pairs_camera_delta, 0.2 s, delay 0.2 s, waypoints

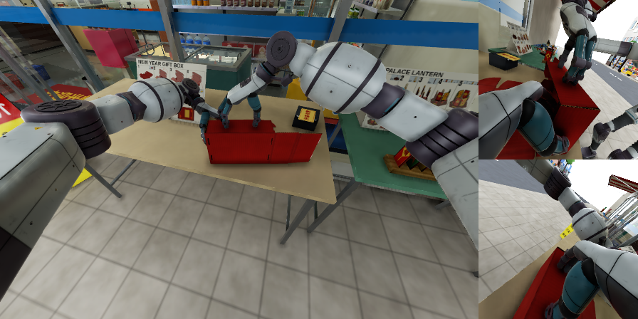R 7 -137 596, 0 66 75, -100 0 0, 86, tips 20 5 153, 30 112 154, 6 111 154. L -102 -86 682, 4 100 -4, -100 4 -4, 57, tips 22 -22 153, 30 -101 155, 6 -97 155. Base. Head 0 48. Camera 1345, 0 -67 -74

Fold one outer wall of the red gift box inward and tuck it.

R: position x=+1 y=+6 z=+6 rotation rx=-0.1 ry=+0.0 rz=+0.1 grip=+2 thumb thumb_x=+1 thumb_y=-1 thumb_z=+0 index index_x=+0 index_y=+0 index_z=+0 middle middle_x=+0 middle_y=+1 middle_z=+0 | L: position x=+0 y=+1 z=+2 rotation rx=+0.0 ry=+0.0 rz=+0.2 grip=-18 thumb thumb_x=+0 thumb_y=-4 thumb_z=+0 index index_x=+0 index_y=+5 index_z=+0 middle middle_x=+0 middle_y=+3 middle_z=+0 | base forward=+0 left=+0 turn_left=+0.0
